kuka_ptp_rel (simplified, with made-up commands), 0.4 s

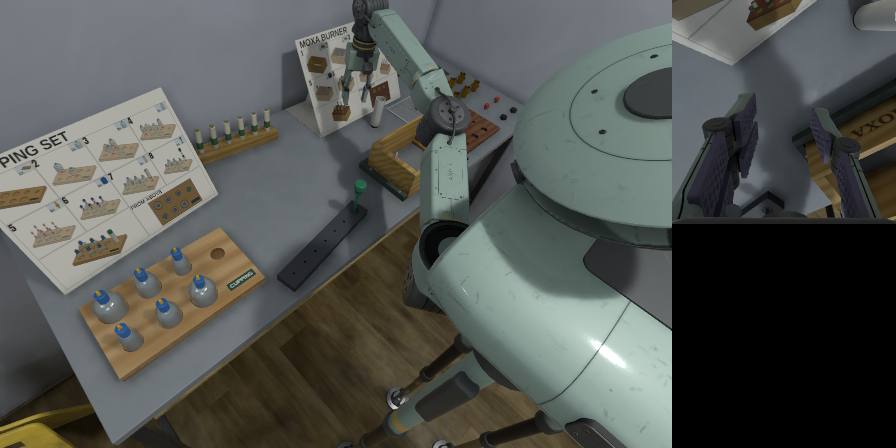R joints 55 106 -83 44 -83 106 -155, 787 -349 995, -1 1 -100, -56 -83 0, 46. Torso joints 617. Base. Camera 164 408 1610, 39 -48 -79, -68 -73 11

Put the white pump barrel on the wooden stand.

PTP_REL {A1 0.42, A2 -0.43, A3 -0.11, A4 0.61, A5 -0.16, A6 -0.61, A7 0.14}
